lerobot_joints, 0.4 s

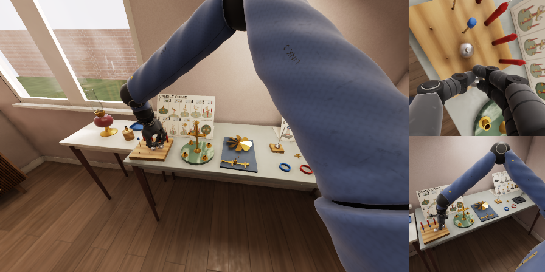R joints 127 -5 -128 97 -50 10 -131, 805 175 894, 37 -2 -93, 72 -63 30, 0, tips 0 -14 176, 15 1 175, -15 11 179. Torso joints 542. Base. Head -7 34. Camera 144 -12 1375, 82 -10 -57, -12 -99 0
{"j1.pos": 126.5, "j2.pos": -5.2, "j3.pos": -128.2, "j4.pos": 96.9, "j5.pos": -50.3, "j6.pos": 10.4, "j7.pos": -130.5, "grip.pos": 0, "thumb_x.pos": 0.0, "thumb_y.pos": -13.9, "thumb_z.pos": 175.7, "index_x.pos": 15.2, "index_y.pos": 1.3, "index_z.pos": 175.2, "middle_x.pos": -15.2, "middle_y.pos": 10.8, "middle_z.pos": 178.8, "t1.pos": 541.9, "forward.pos": 0.0, "left.pos": 0.0, "turn_left.pos": 0.0, "pan.pos": -7.1, "tilt.pos": 34.4}

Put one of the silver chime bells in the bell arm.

{"j1.pos": 131.4, "j2.pos": 1.0, "j3.pos": -127.9, "j4.pos": 100.5, "j5.pos": -49.4, "j6.pos": 14.1, "j7.pos": -132.9, "grip.pos": 0, "thumb_x.pos": 0.0, "thumb_y.pos": -6.2, "thumb_z.pos": 172.6, "index_x.pos": 15.2, "index_y.pos": -0.7, "index_z.pos": 175.2, "middle_x.pos": -15.2, "middle_y.pos": -0.2, "middle_z.pos": 174.8, "t1.pos": 541.7, "forward.pos": 0.0, "left.pos": 0.0, "turn_left.pos": 0.0, "pan.pos": -7.1, "tilt.pos": 34.4}
